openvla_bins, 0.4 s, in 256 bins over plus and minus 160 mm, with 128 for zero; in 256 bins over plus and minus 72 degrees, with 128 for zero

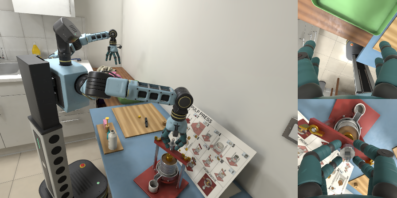R 102 192 718, -10 89 45, -97 -18 15, 20, tips 19 -18 131, 19 18 131, -19 18 131, -19 -18 131. L -308 -326 1430, -10 89 44, 75 36 -56, 112, tips 19 66 131, 19 -66 131, -19 -66 131, -19 66 131. Base. Camera 1508, 10 -89 -45

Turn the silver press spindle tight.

129 128 128 136 53 91 46 128 128 128 128 128 128 128 128 128 128 128 128 128 128 128 128 128 128 255 128 128 128 128 128 128 128 128 128 128 128 128 128 128 128
